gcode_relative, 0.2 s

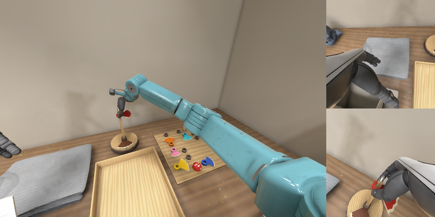R 745 -184 211, 10 36 -93, 98 -22 2, 13, tips 15 27 124, 15 66 125, 6 45 63. L 586 131 284, -31 -40 -86, -79 -40 47, 96, tips 15 12 123, 21 -106 124, 4 -106 125. Base. Head -36 28. Camera 175 -53 530, 72 -51 -47, -58 -81 0

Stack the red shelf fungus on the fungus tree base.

T1 G91 G1 X0.1 Y-0.1 Z-38.8 A0.0 B0.0 C0.0 S0.2
